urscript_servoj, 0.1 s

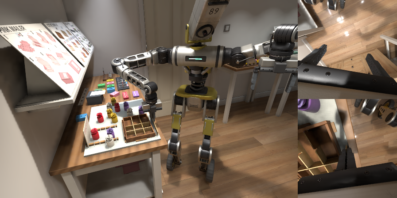R joints 83 55 -106 124 74 -75 38, 340 -199 42, 0 0 -100, -56 83 0, 2. L joints -15 111 35 118 -63 96 -141, 330 331 303, 0 0 -100, 0 100 0, 110. Torso joints 407. Base. Camera 1065 116 597, -81 -37 -46, -38 92 -7
servoj([1.4466, 0.9599, -1.8437, 2.1608, 1.2963, -1.3052, 0.6574]) # right
rq_move(250) # right
servoj([-0.2577, 1.9387, 0.6142, 2.0596, -1.0972, 1.6829, -2.4652]) # left
rq_move(0) # left
set_torso([0.407])
set_base([0.000, 0.000, 0.0000])

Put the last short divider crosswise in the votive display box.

servoj([1.5013, 0.9832, -1.7969, 2.1948, 1.3716, -1.3660, 0.6723]) # right
rq_move(255) # right
